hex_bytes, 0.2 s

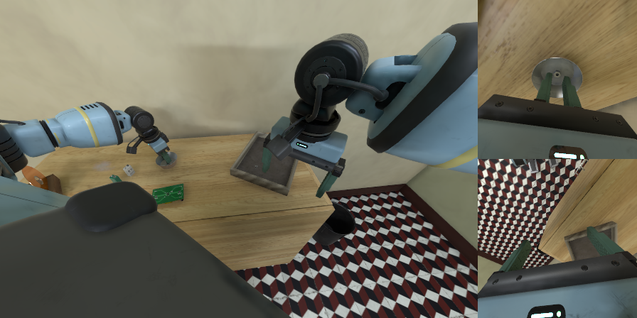R 114 267 217, 0 100 0, -84 0 55, 110. L -315 482 499, 10 99 10, -71 0 71, 22. Camera 1313, 0 70 72, 100 0 0

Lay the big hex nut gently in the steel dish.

8008008008008008000007BA802656800800800CDE
